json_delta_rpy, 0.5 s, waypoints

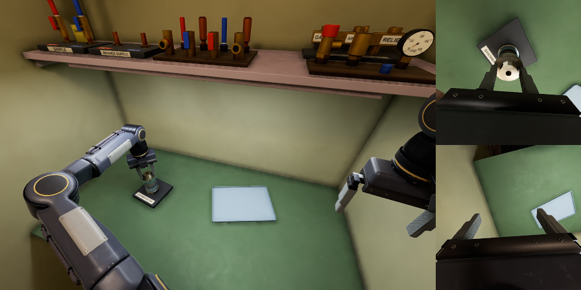R 356 -163 416, 0 0 -100, 0 100 0, 110. L 445 568 137, 0 0 -100, 76 -65 0, 43. Base. Camera 51 37 740, 73 33 -60, 41 -91 0

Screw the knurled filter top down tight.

{"right": {"position": {"x": -0.2, "y": -0.7, "z": 0.0}}, "left": {"position": {"x": 0.2, "y": -1.1, "z": 0.8}, "rotation": {"roll": -0.1, "pitch": 0.3, "yaw": 63.1}}, "base": {"forward": 0.3, "left": 0.0, "turn_left": 0.0}}
